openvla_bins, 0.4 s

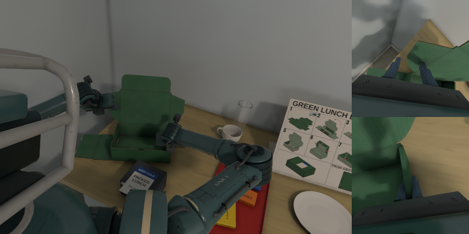R -26 116 1009, -7 29 95, 100 6 6, 10. L -281 -35 993, 11 20 97, 99 -15 -8, 50. Base. Camera 719, 9 -80 -59

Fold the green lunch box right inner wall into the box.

128 128 128 128 128 128 19 121 139 117 125 128 129 106 128 128 128
